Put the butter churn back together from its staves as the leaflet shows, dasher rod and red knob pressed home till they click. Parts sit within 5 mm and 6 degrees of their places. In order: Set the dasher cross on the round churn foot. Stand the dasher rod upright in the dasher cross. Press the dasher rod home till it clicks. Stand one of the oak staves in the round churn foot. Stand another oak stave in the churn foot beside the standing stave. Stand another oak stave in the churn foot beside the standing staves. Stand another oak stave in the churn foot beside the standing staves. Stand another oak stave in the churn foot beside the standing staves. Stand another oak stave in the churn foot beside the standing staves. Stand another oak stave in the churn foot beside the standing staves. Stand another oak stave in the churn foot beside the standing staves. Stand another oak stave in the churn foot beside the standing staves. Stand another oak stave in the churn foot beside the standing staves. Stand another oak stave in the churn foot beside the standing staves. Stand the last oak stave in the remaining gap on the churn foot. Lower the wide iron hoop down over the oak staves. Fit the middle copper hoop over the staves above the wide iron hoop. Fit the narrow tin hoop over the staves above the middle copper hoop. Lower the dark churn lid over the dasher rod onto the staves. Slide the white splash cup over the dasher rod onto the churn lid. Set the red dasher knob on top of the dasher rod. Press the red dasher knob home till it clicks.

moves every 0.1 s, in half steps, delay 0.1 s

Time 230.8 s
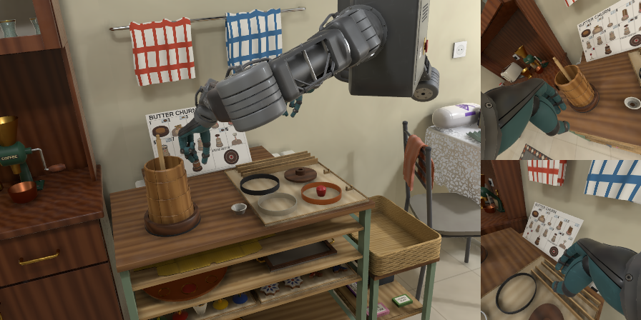C523 R534623648469591472433500574024t515528624i524566625m506566626r490541566e657598624 L461615526500600500582500443023t515473625i523434625m507434625r490460566e502549428

B513512541
B509507527
B504503512
hold
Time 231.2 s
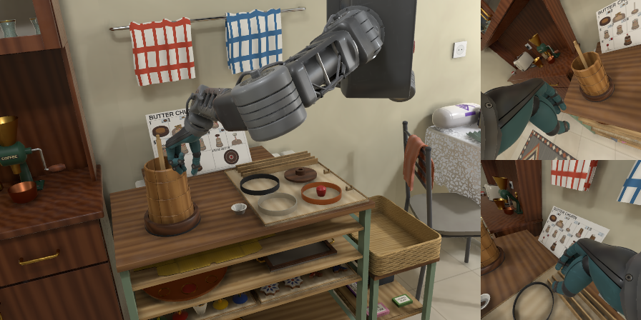C523 R516623639472591469425500566024t515528624i524566625m506566626r490541566e638598629 L456615510500600500588500452023t515473625i523434625m507434625r490460566e509549415

hold
hold
hold
hold
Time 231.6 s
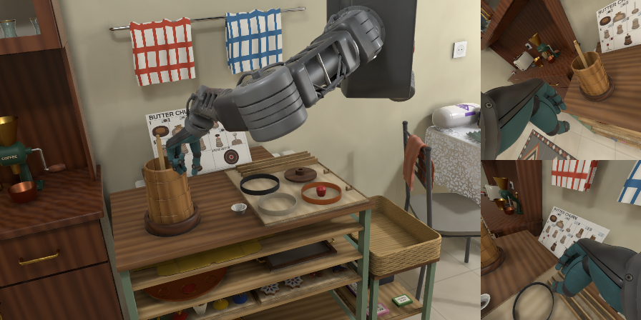C523 R516623639472591469425500567024t515528624i524566625m506566626r490541566e638598629 L457615510500600500588500452023t515473625i523434625m507434625r490460566e509549414

hold
hold
R500504500 L500504500
R500518500e500518500 L500518500e500518500
R500534500e500534500 L500534500e500534500
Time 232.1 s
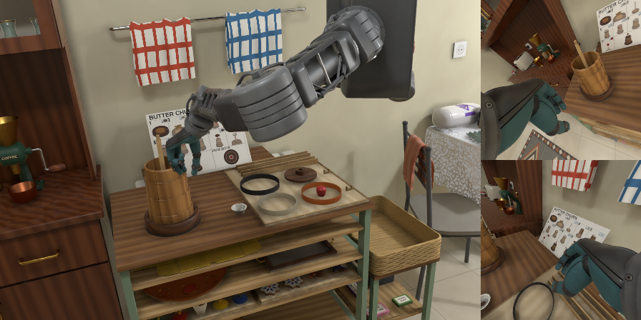C523 R516623639472591469425500567024t515528624i524566625m506566626r490541566e638598629 L456616510500600500588500452023t515473625i523434625m507434625r490460566e509549414

R500540500e498544501 L502542499e500544500
R500532500e499536503 L500532500e500534500
R500518500e501522502 L500518500e500520500
hold
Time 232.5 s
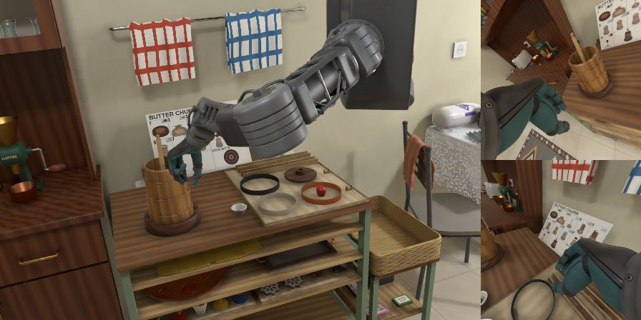C523 R516630639472591469425500567024t515528624i524566625m506566626r490541566e638605629 L457623510500600500588500452023t515473625i523434625m507434625r490460566e509556414

hold
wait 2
Li500499500
Lt500507501i500491502m499506496
Lt500520502i497477503m498518481
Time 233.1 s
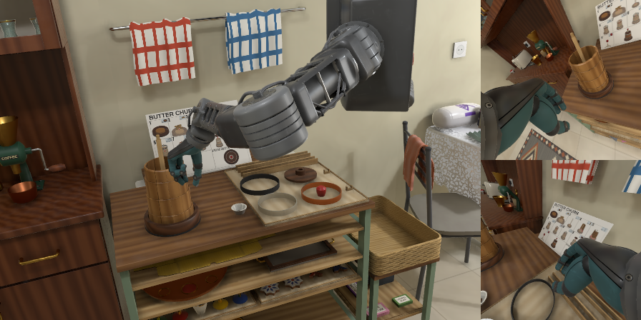C523 R516631639472591469425500567024t515528624i524566625m506566626r490541566e638606629 L457623510500600500588500452023t515473625i523434625m507434625r490460566e509557414

Lt500532499i493468499m499521464
Lt500531497i493472496m501512461
Li495484495m501505474
hold
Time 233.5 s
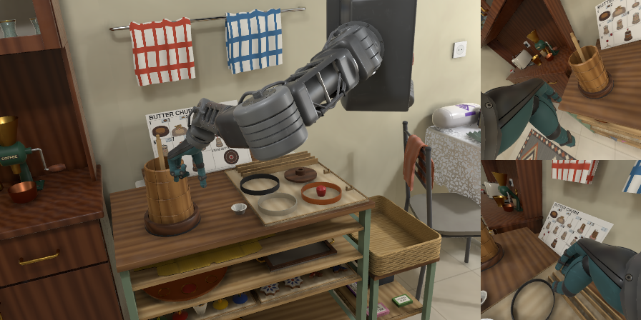C523 R516631639472591469425500567024t515528624i524566625m506566626r490541566e638606629 L457623510500600500588500452059t515503625i517401626m506456588r490460566e509557414

Li499498499m500501494
hold
hold
Ri500501500m500499500
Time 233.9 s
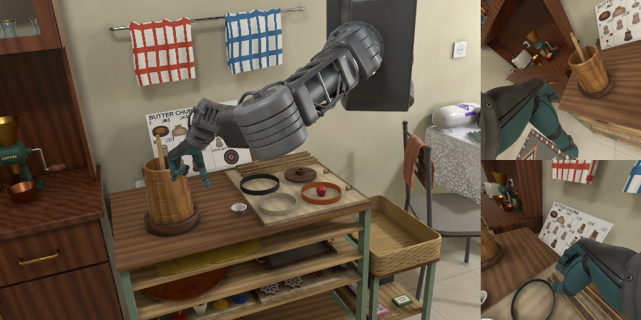C523 R516631639472591469425500567024t515528624i524566625m506566626r490541566e638606629 L457623510500600500588500452069t515512623i515398625m506457575r490460566e509557414

Rt499493502i499509502m499493495
Rt499480502i497523502m499482480
Rt500469501i495531500m499481465
Rt501469497i495528496m500487460
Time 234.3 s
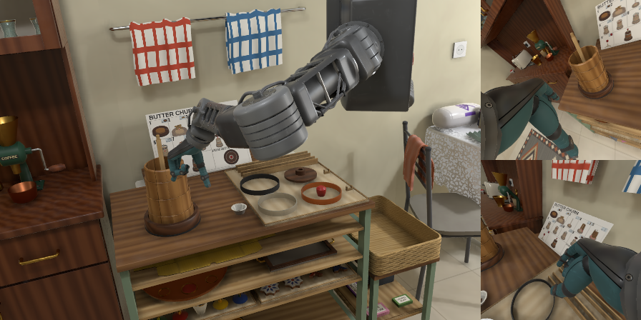C523 R516631639472591469425500567039t514514626i522583628m505552611r490541566e638606629 L457623510500600500588500452069t515512623i515398625m506457575r490460566e509557414

Ri498516496m500495475
Ri496506498m501498489
Rt500497499i497505498m501500495
Rm501501496
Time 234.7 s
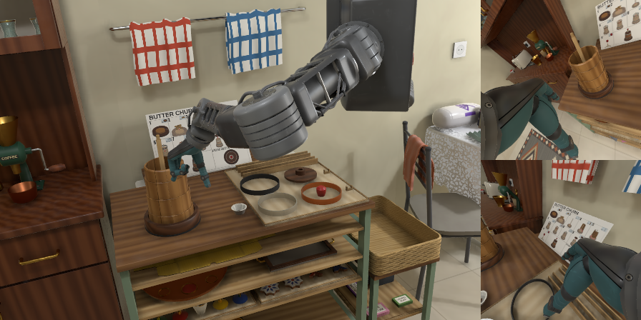C523 R516631639472591469425500567069t515489623i517602625m506543578r490541566e638606629 L457623510500600500588500452069t515512623i515398625m506457575r490460566e509557414

hold
hold
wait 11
R501524502t500510501i500495501 L507510521502502499500t500492501i499505500
R503552501 L515520544505504496500t500489501i499505500
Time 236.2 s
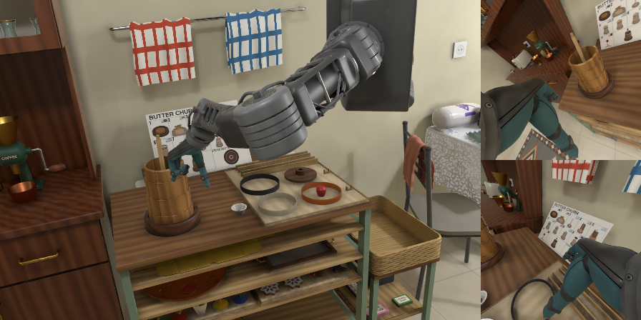C523 R516631639472591469425499567070t515489623i515604624m506544575r490541566e638606629 L457623510500600500588500452068t515511623i515398625m506457575r490460566e509557414

R505586502t500508501i500495501 L523532573508504494500t500493501i500503500
R505606502i500500499 L529540592510506493500t500496500i500498499
R506618504 L536546607510506493500i500496498
R506612504i500504498 L537548610512508493500t500499500i500494498
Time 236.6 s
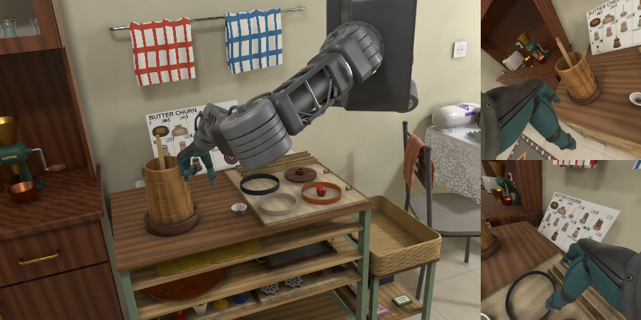C523 R517649640472591469425500566055t515498624i515593627m506544575r490541566e639607625 L462630526504600506586499449054t515501625i515407627m506457575r490460566e503564421

R505590502 L538550612512508493500t500491501i500502500m500499499r500500499e461556576
R503564501500500500500 L536550613512508493500t500501500i500496498m500499500r500500501
R503532501t500504501i500505499 L536548613512508493500t500502500i500495498r500500501
R501512502t500517501i500492501m500500497r500500499 L536548613512508493500
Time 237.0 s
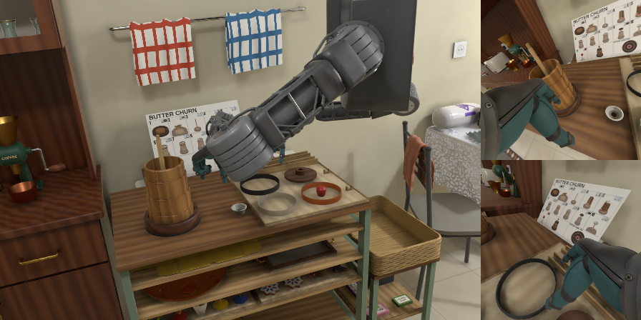C523 R518666640472591469425500566055t515499625i515593627m506544575r490541566e638609621 L469640549510599513583499445050t515498625i515409628m506456574r490460566e495576437

Rt500500499i500503498m500500499r500500501 L538548612512508493500e486554587
Rt500495499 L536548613512506493500i500495498e491550589
Ri500505498m500500501 L536550611512506493500e498548590
L537550610512508493500t500492501i501500500m500500499r500500499e507546591
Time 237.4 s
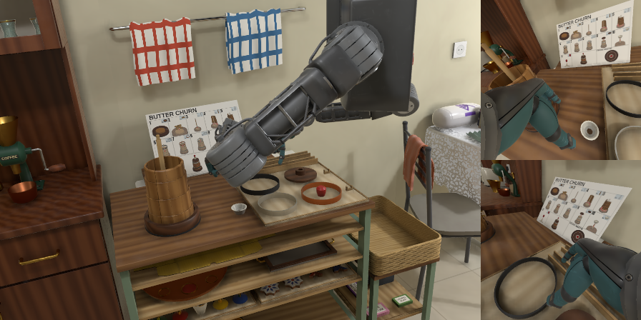C523 R518666640472591469425500566051t515503625i515594626m506544573r490541566e638610621 L476648569516597519580498441054t515501625i515407627m506456574r490460567e492587455

L537548610512508493500t501476500i501517501m500500497r500500497e512542593
L536548611512508493500t502462496i501533499e517538593
L534546607513506494500t502465493i501532496m500500497r500500497e520534591
L532542597513506494500t499522500i499478497m500501502r500500502
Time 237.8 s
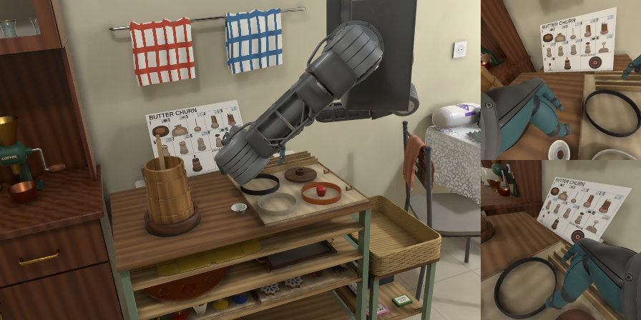C523 R518666640472591469425500566055t515500624i515595625m506544574r490541566e638609621 L485660595524593527577499436009t516470624i516436628m506456572r490460564e494595474

L524532575509504496500t498514502i498484499
L516522552507502497500t499523501i499480498m500500502
L508512527504502498500t500517499i500485498m500500501
hold
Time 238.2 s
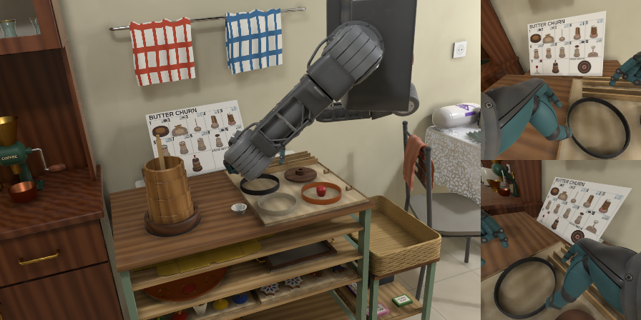C523 R518666640472591469425500566055t515500624i515595625m506544574r490541566e638609621 L490665608528591531575500434030t515484625i515421626m506457574r490460566e499600489

L498500501500500500500
hold
hold
hold
R500524500 L499526498
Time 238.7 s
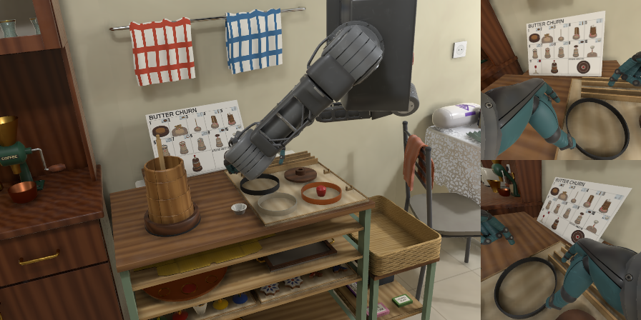C523 R518666640472591469425500566055t515500624i515595625m506544574r490541566e638609621 L490666610528591531575500433054t515501624i515406625m506457574r490460566e499600490

R501550502 L499552498
R503568501 L501570497
R503568501 L500568500e520514522
R499560498 L501562502e519512522
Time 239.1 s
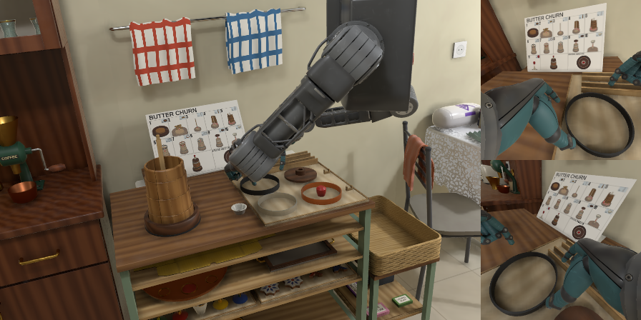C523 R518674640472591469425500566055t515500624i515595625m506544574r490541566e636611620 L490674610528591531575500433054t515501624i515406625m506457574r490460566e502603492

R496546495 L502548504e518510521
R492526492 L508528508e516508517
R491510489 L509512511
R487502486 L513502514
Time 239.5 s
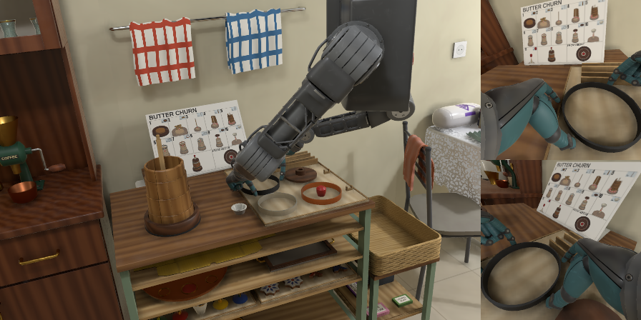C523 R517684640472591468425500566055t515500624i515595625m506544574r490541566e633613619 L491684610528591531575500433054t515501624i515406625m506457574r490460566e506605496

R486500484 L513500514
R487500486i500499500 L515502515i500501500
R488498483 L516502517
R492500486 L515502513t504498501i501503501
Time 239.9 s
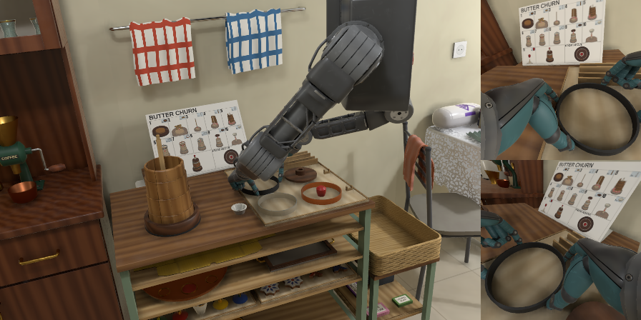C523 R515684638472591469425500566057t514499624i514596625m506544574r490541566e632614616 L492684612528591532575500434056t512502624i514404625m506457574r490460566e507605498

R495500489i502496501 Lt507496501
Rt505502501i503494502 Lt509495501i503504501
Rt506503501i504493502 Lt508495502
Rt507503501 Lt506494502i502506502m500500499r500500499
Rt505505501i503494502r500500499 Lt506495502m500500498r500500498
Rt504504501m500500498r500500498 Li502505501m500500497r500500497
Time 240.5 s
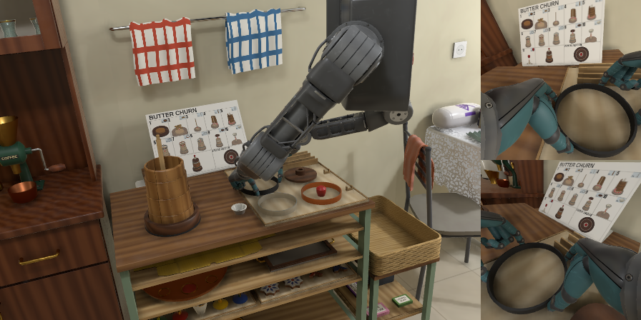C523 R514684637472591469426500567059t512497624i513598625m506544574r490541566e631615615 L493684613527591531575501434059t509505623i513403625m506457574r490460566e508606499

R496490491t503504501i502495501r500500497 L512492508
R496470491m500500498 L512474508
R491446489 L507448506
R480428485498498501500 L494426501502500499500
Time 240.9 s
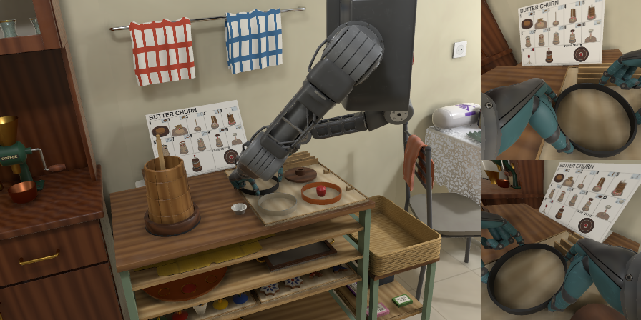C523 R514682636472591469426500567059t510497624i512598625m506544572r490541564e632615615 L493683613527591531575500434059t509505624i512404625m506457571r490460563e507605498

R463420475498496501500t506504501m500500499r500500499 L479416487502498499500e460474463
R447420464498494501500 L465416476501496497500
R440420457498494501500 L456418469501496497500
R437420456498494501500e450518506 L455420467501496497500
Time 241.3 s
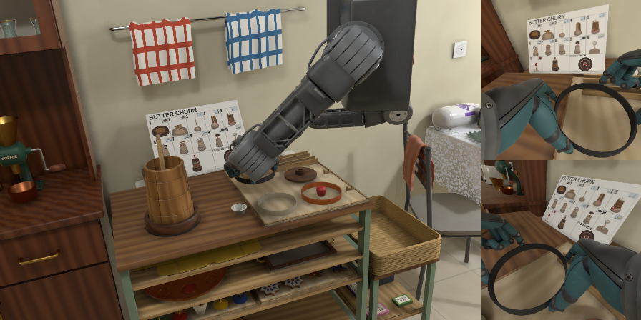C523 R509668633473591469425500566059t510497624i512598624m506544571r490541563e630616616 L488668609527591531576500435059t508505624i512404625m506457571r490460563e500601491

R437422456498492501500 L455420467502496499500
R437422456 L455420467502496499500
R436422454499494503500 L453418468502496499500e467458460
R438422453499494503500 L454420465501496497500
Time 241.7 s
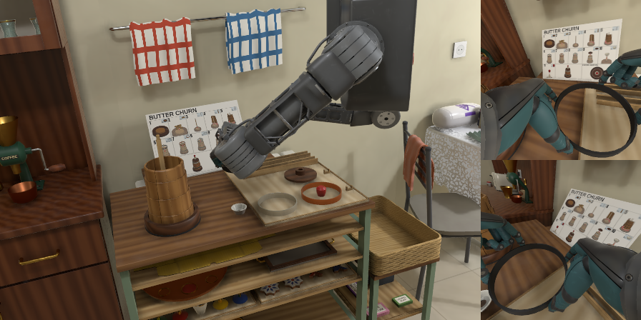C523 R497652626474591468422500563059t510497624i512598624m506544571r490541563e619619617 L478653601525591532579500438059t508504624i512404625m506457571r490460563e493594481

R437422456498492501500 L453418468504496498500
R436422454498492501500 L453420468504496498500
R438422453498492501500t507504501 L453420468502496499500
R440422452498492501500 L455420467501496497500
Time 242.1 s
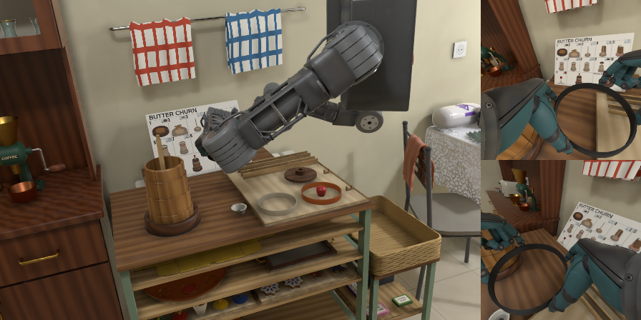C523 R485637619475591467420500560059t509497624i511598624m506544571r490541563e604622618 L467638593524591534581500441059t508504624i512403625m506457571r490460563e488586472

R438422453 L455418467502496499500e480454469
R438424453498494501500e405490502 L453418468502496499500
R437424451498492501500e406478524 L452420466502496499500
R438424453498492501500e404472525 L453422468502496499500
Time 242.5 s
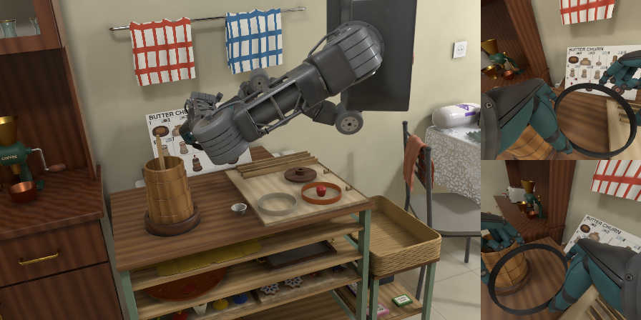C523 R474622611476591466418500557059t509498624i511598624m506544571r490541563e586622618 L456623585523591534583500444059t507504624i512403625m506457571r490460563e484577465

R435426452498492501500e404466525 L452424466502496499500t509494501m500500499
R431432447498492501500e403460518 L448428462502496499500
R428438444498492501500e407452521 L443434459502496499500
R425446443498492501500e409446516 L440444458502494499500
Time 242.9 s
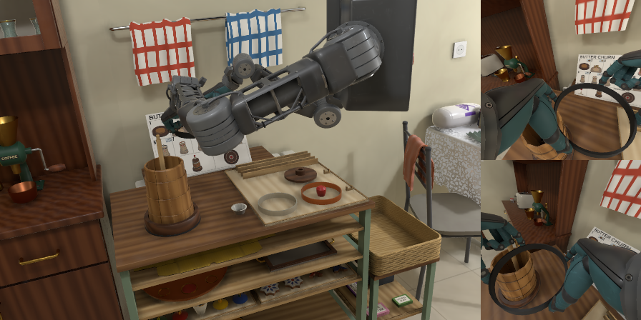C523 R463609604477591465416500554059t509498624i511598624m506544571r490541563e567615623 L446610578522591535585500447059t507504623i512403625m506457571r490460563e482570459

R422454440498490501500e413440516 L436452454502494499500
R417464436498490501500e416436513 L433460451502494499500
R420476437498490501500e425434513 L433472453502494499500
R427488443499492503500e438436512 L440486458502494499500
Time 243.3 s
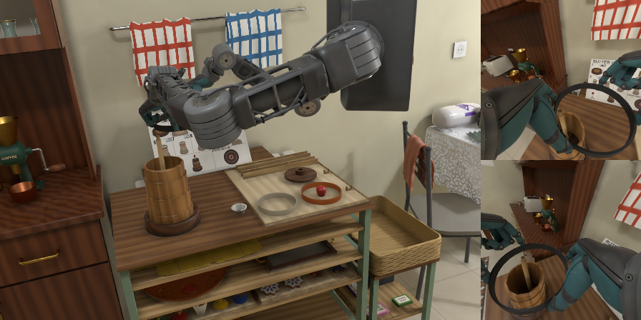C523 R446599593480591464413500550059t510498624i511598624m506544571r490541563e550603627 L431600566520591536587500451059t507504623i512403624m506457570r490460563e482565455

R440510452499492503500e456448510 L453508468502496499500
R455532461e474472500 L466530478502496499500
R470558472e494500492 L480556489
R485578480 L493578499
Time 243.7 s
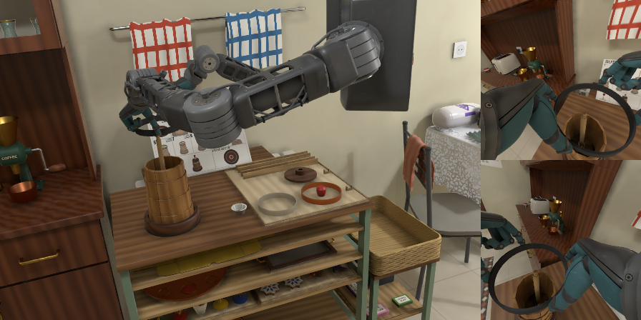C523 R434599586481591464411500546059t510498624i511598624m506544571r490541563e540593629 L420600558519591537589499454059t508504623i512403624m506457570r490460563e482564453

R494590487 L503588507
R500590489 L507588510
R500576489 L507576510501500502500
R500560489 L506560508
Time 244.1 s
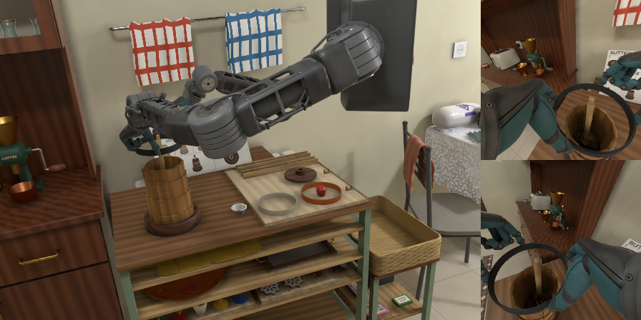C523 R432617584481591463411500546059t510498624i511598624m506544571r490541563e543597627 L418617556519591537589499455059t508504623i512403624m506457570r490460563e484571454

R498538490 L506536508
R499518492498498501500 L505514511
hold
hold
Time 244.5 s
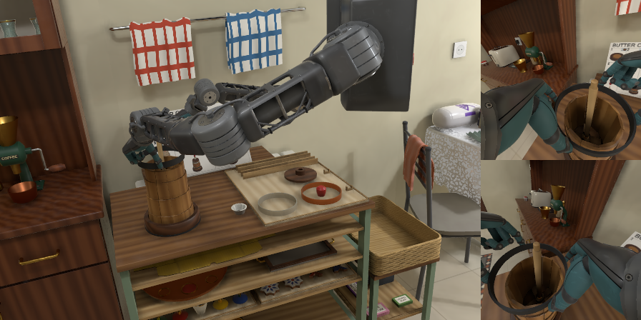C523 R432626584481591463411500546059t510498624i512598624m506544571r490541563e545600626 L418626556518591537590500456059t508504623i512403624m506457570r490460563e485574455

hold
hold
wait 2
R502508495496498502500 L509506516500502500500
R505520498495498502500 L512516519498502501500
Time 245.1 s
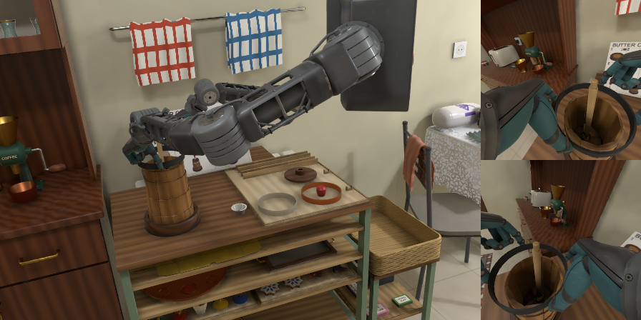C523 R432626584481591463411500545059t510498624i511598624m506544571r490541563e546600626 L418627556518591537590500456059t508504623i512403624m506457570r490460563e485574455

R506528499 L512524519
R504530494 L509526516
R498536490 L505534511e500508511
R498544490 L505542511
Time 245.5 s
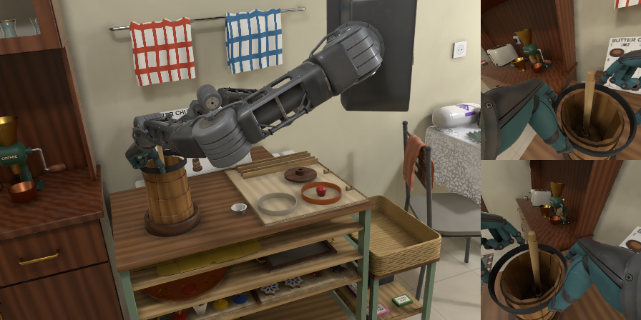C523 R433632586481590462411500545059t510498624i511598624m506544571r490541563e548602627 L419632557518592536589500455059t508504623i512403624m506457570r490460563e485576457

R500552489 L507552510
R500558489 L507560510
R500564489e506510489 L507562510
R500564489e505508487 L507562510
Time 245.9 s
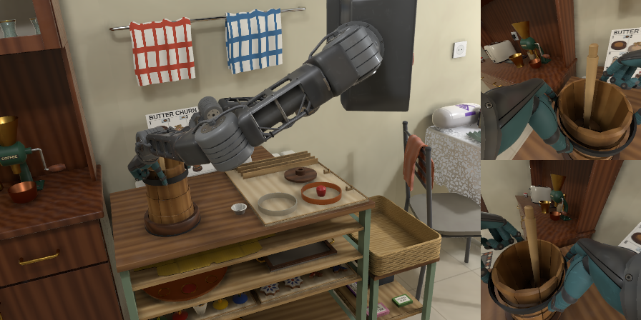C523 R433641586481590462411500545059t510498624i511598624m506544571r490541563e550604625 L419641557518592536589500455059t508504623i512403624m506457570r490460563e486579459

R499564492e504508485 L505562511
R498564490e503508481 L505564511
R498564490 L505562511
R500560489 L505560511
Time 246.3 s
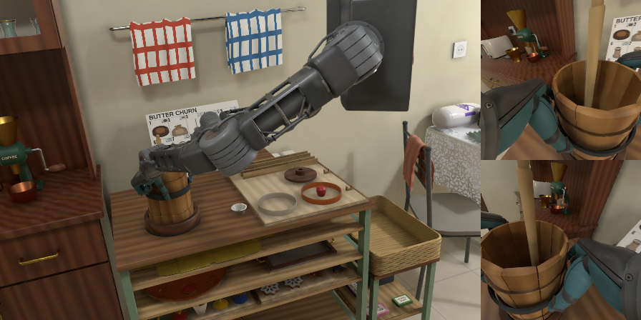C523 R433656586481590461411500545060t510497624i512598624m506544571r490541563e550606623 L419656557519592536589499455059t509504623i512403624m506457570r490460563e488584463

R502558490498500501500 L507552510500500500500
R502546490 L506540508
R498528490 L504528509
R498520490 L502522510
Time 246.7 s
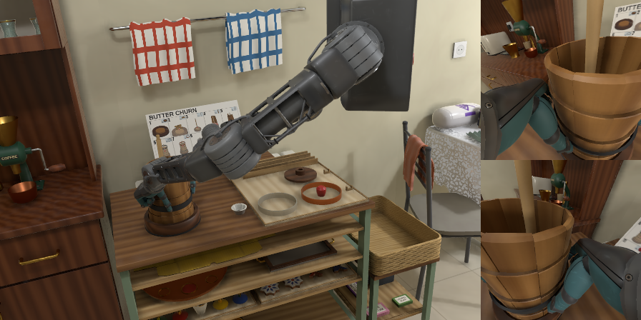C523 R433665585481590461411500545061t511496623i512599624m506544571r490541563e550607619 L419665557518592535589500455059t509503623i513402624m506457570r490460563e490589468

R498520490 L504518509
R498518490 L504516509
R498510490 L504510509
hold
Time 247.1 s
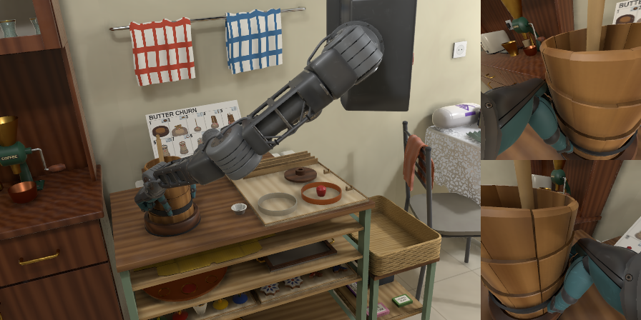C523 R433670585481590461411501545061t511496623i512599624m506544571r490541563e550607618 L419670557518592536589500455059t509504623i513403625m506457570r490460563e490590471

hold
hold
R504498500t504504501i501496501 L500502500t506497501i501504501
R508498509t502501500i501499500 L495500489t502499500i500501500
R512500519t499499500i500501500 L492500482t499501500i500498500
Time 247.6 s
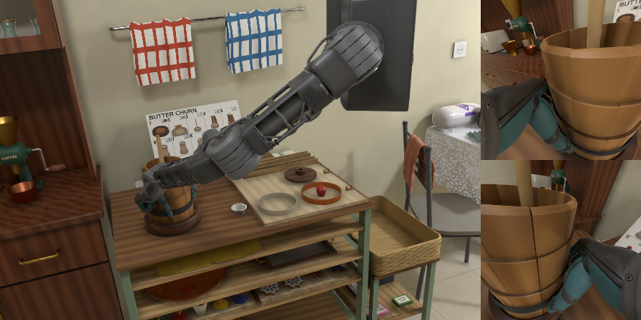C523 R433670586481590461411501545061t512496624i512599624m506544571r490541563e550607618 L419670557519592535589500455059t510504623i514403625m506457570r490460563e491590471

R511502521t498496500i500504500 L489500479t498504500i500495500
R507502516t499495500i500504500m500500501r500500501 L491500484t500505500i500495500m500500501r500500501
Rt502498500i502501500m500500502r500500502 Lt503503500i501498500m500500503r500500502
Rt503500501i502499501m500500503r500500503 L499498498t504500501i501501501r500500502
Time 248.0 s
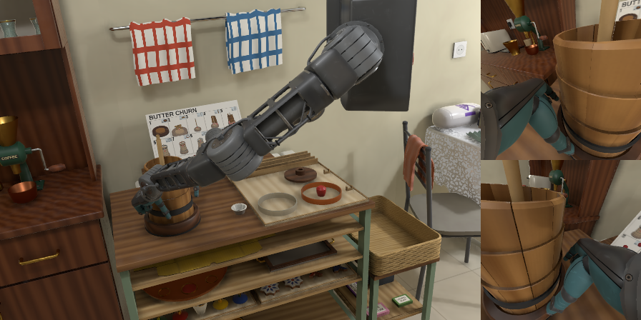C523 R435670589480590461411500545066t511492624i512602624m506544571r490541563e553608620 L417670554519591536589500455064t510507623i514398625m506457570r490460563e491591470

Ri502499501 Lt503499501m500500502r500500502
Lt502499501m500500501
Rt501501500
R500496500t501505500i500496500 L500496500t501495500i500505500m500500501
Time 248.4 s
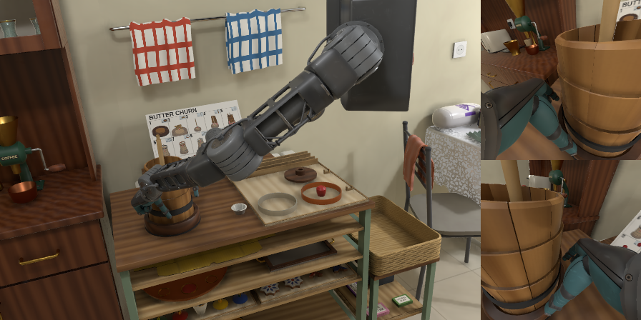C523 R435670589480590461411500545066t514492624i515601625m506544574r490541566e553608621 L417670554519591536589500455064t514507624i515399625m506457573r490460566e491591470

R500474500 L500474500t501496500e492484482
R500446500t500505500i500496500 L500446500t501497500i501504500e486472469
R497412499t500504501i500496501e503488531 L498412501e484460454
R497390499t501516501i501484501m500500498r500500498e498482536 L499390503t500491501i500509501m500500499r500500499e485456452
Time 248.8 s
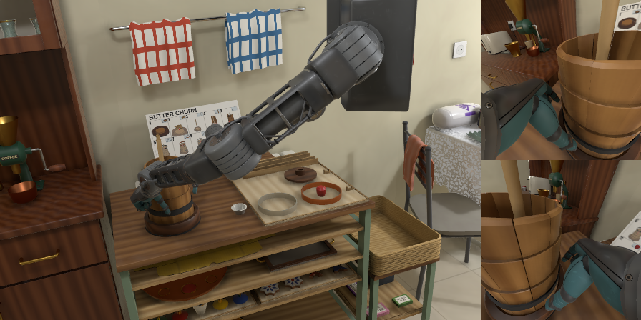C523 R435665589480590461411500545058t515498624i515597625m506544574r490541566e553608622 L417665554518592536589500455057t515503625i515405625m506457574r490460566e489588466

R498374501t500506501i500495501m500499500r500499500 L501374502t500498500i500501500m500499500r500500501e485452452
R502368499t501514500i501487500m500500498r500500498 L503368501502500499500t500491501i500509501m500500499r500500499e487450455
R507374495500498500500t500491499i500508499m500500502r500500501 L509374496t500503499i500496499m500500501r500500501e492452456
R514390492499496498500 L519390489501498497500e498458455
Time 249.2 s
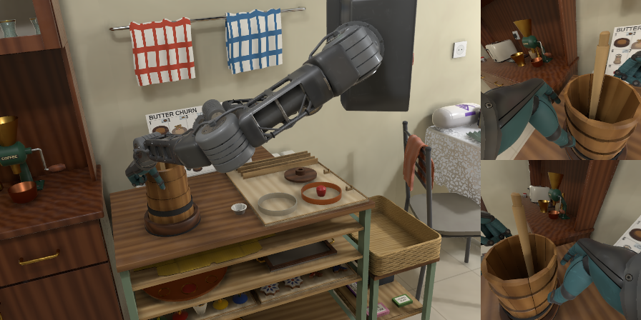C523 R435641589480590461411500545041t515509626i515585627m506543573r490540565e552604629 L417641554518592536589500455049t515498625i515410626m506456574r490460566e486578457

R528418483499494498500r500500502 L538418481499494498500
R539444479500492500500 L552444473499492498500
R552470473500490500500 L564470467502492499500
R555484471500488500500 L570486465502490499500
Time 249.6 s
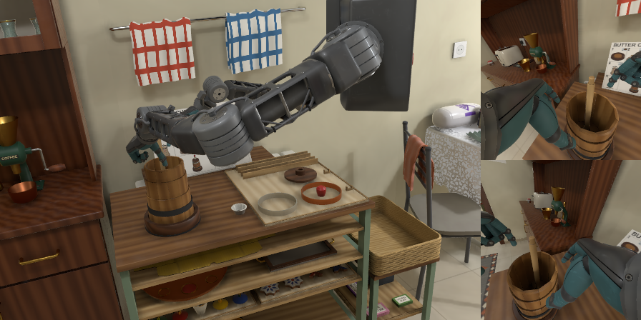C523 R440623586481590460409500542054t515500625i515594626m506544575r490540566e552602633 L424623550516592537591500459054t515501624i515406625m506457575r490460566e488571446

R560498474499486498500 L578498468501488497500
R565504480499486498500 L587506475499488498500
R575512491502486499500 L598514485499486498500
R581518501502484499500 L608522497499486498500e529508467
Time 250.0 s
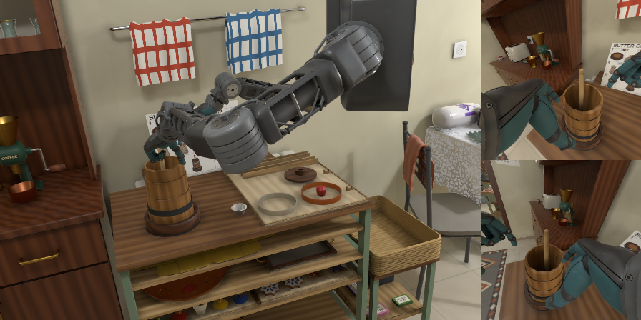C523 R452622581485590459406500534055t515499625i515594626m506544575r490540566e559604637 L439621544513591538594500466054t515501624i515406625m506457575r490460566e494571434

R591530519500482500500 L618532514499484498500e522522486
R596538534500480500500 L626542528500482500500e518542505
R603548545500480500500e602478569 L633548540502482499500e517562523
R603550546499480498500 L637550543499482498500e515572539
